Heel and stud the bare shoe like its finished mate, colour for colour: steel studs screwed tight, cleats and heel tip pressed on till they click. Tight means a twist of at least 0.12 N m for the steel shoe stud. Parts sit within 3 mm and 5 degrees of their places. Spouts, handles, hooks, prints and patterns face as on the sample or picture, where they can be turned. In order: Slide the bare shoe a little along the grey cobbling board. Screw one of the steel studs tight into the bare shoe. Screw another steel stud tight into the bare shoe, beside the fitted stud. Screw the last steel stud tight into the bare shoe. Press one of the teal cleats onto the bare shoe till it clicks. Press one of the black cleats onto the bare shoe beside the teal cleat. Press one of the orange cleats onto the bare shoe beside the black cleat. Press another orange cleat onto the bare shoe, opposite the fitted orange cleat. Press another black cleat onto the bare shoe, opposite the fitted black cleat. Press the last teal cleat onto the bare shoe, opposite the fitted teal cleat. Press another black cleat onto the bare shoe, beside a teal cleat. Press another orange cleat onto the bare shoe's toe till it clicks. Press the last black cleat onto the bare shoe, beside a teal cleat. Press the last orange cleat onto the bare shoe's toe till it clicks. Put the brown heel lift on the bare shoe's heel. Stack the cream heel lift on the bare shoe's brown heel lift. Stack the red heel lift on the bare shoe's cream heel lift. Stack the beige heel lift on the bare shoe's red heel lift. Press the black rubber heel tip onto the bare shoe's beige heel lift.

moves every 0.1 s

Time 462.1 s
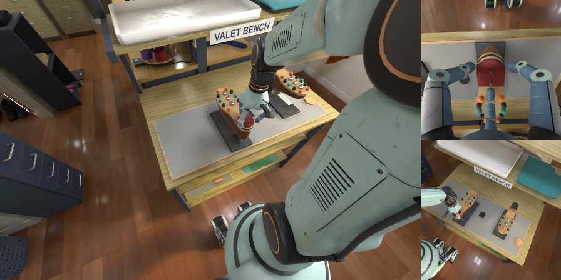C557 R536614349498600501401498513064t500460646i535520646m465520646e542505275

hold
R500497500
R500495500
R500495499
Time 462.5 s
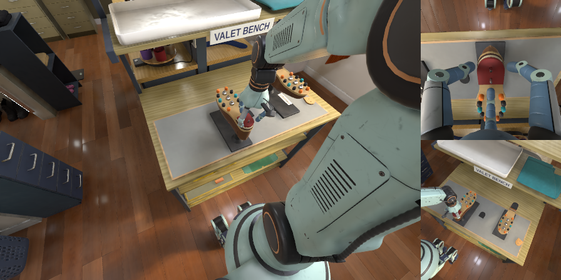C557 R536612349498600501401498513064t500460646i535520646m465520646e543505274

hold
hold
hold
R500490500500500499500t500503500i497498500m504498500
R500479500t500511498i487492497m513492497
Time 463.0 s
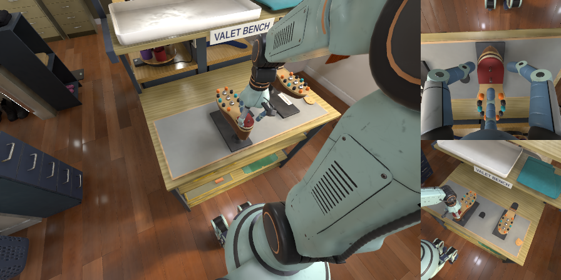C557 R536610349498600500401498513063t500460646i535520646m466520646e543505273

R500474500499500499500t500505499i494496499m507496499
R500475500499500498500t500497501i503501501m497502501
R500485500i507504502
R500495500t500496501
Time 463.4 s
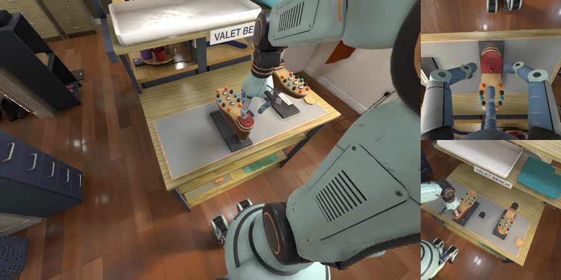C557 R536601349500600500401500513057t500462647i532518646m469518646e543504269

hold
hold
hold
B500496500
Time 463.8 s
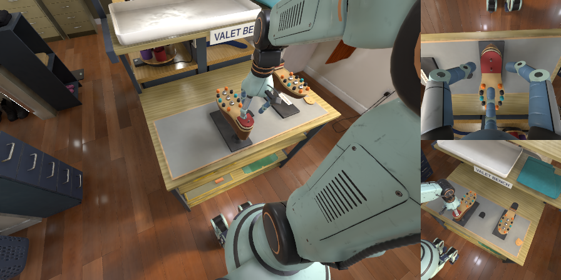C557 R536601349500600500401500513061t500461647i534519647m467519647e543504269

B500490500
B500483501
B500476501
B500471501
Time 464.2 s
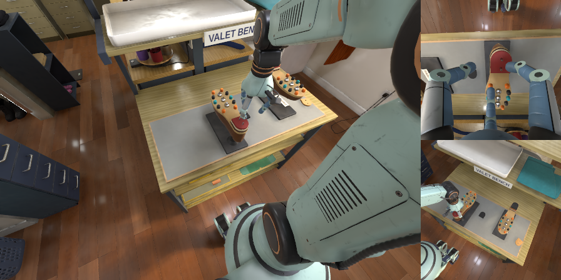C557 R536600349500600500401500513061t500461647i534519647m467519647e543504269

B501469501
B501467501
B500468501
B500469501
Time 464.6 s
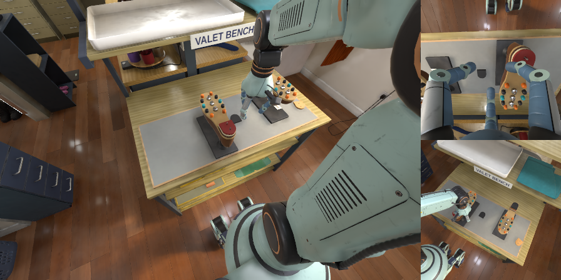C557 R536601349500600500401500513061t500461647i534519647m467519647e541504268

B500473501
B500477500
B500483500
B501490500
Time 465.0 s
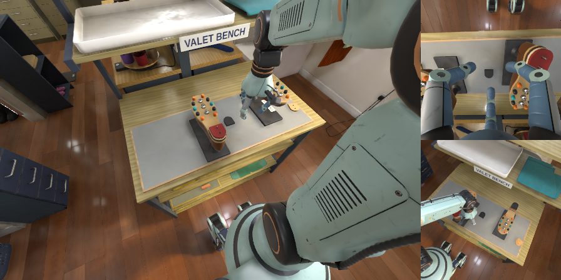C557 R536601349500600500401500513061t500461647i534519647m467519647e542504269

hold
hold
hold
hold
